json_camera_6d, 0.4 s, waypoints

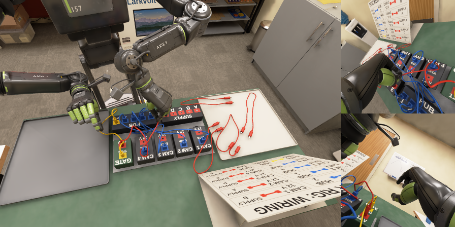R -227 43 505, 42 91 0, 23 -10 -97, 19, tips 15 23 124, 15 70 125, 6 44 75, -10 40 66, -22 39 59. L -45 17 582, -9 60 79, -93 -33 14, 0, tips 12 -42 123, 17 -49 125, 6 -45 63, -10 -43 56, -22 -42 51. Base. Camera 625, 5 -56 -82
{"right": {"position": [-0.227, 0.043, 0.505], "rotation": [0.875, -0.411, 0.255, 0.233, -0.104, -0.967], "gripper": 0.019, "thumb": [0.015, 0.023, 0.124], "index": [0.015, 0.070, 0.125], "middle": [0.006, 0.044, 0.075], "ring": [-0.010, 0.040, 0.066], "little": [-0.022, 0.039, 0.059]}, "left": {"position": [-0.045, 0.017, 0.582], "rotation": [-0.343, 0.729, -0.592, -0.935, -0.327, 0.138], "gripper": 0.000, "thumb": [0.012, -0.042, 0.123], "index": [0.017, -0.049, 0.125], "middle": [0.006, -0.045, 0.063], "ring": [-0.010, -0.043, 0.056], "little": [-0.022, -0.042, 0.051]}, "base": [0.000, 0.000, 0.000]}

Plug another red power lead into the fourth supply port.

{"right": {"position": [-0.226, 0.043, 0.505], "rotation": [0.875, -0.411, 0.256, 0.234, -0.104, -0.967], "gripper": 0.019, "thumb": [0.015, 0.023, 0.124], "index": [0.015, 0.070, 0.125], "middle": [0.006, 0.043, 0.075], "ring": [-0.010, 0.040, 0.065], "little": [-0.022, 0.039, 0.060]}, "left": {"position": [-0.045, 0.017, 0.582], "rotation": [-0.343, 0.729, -0.592, -0.935, -0.328, 0.138], "gripper": 0.000, "thumb": [0.014, -0.042, 0.122], "index": [0.018, -0.049, 0.124], "middle": [0.006, -0.045, 0.063], "ring": [-0.010, -0.043, 0.057], "little": [-0.021, -0.042, 0.051]}, "base": [-0.006, 0.058, -0.005]}
